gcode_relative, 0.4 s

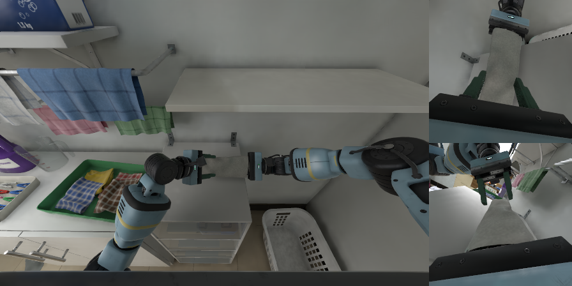R 520 -67 930, 3 100 0, 75 -2 66, 39. L 496 10 957, 49 -66 -57, -75 2 -66, 59. Base. Head 0 43. Camera 152 0 1397, 73 0 -68, 0 -100 0

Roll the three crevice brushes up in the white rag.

T1 G91 G1 X0.0 Y0.0 Z0.0 A0.0 B0.0 C0.0 S29.4
T2 G91 G1 X9.7 Y0.0 Z-4.8 A0.0 B0.0 C0.0 S65.8
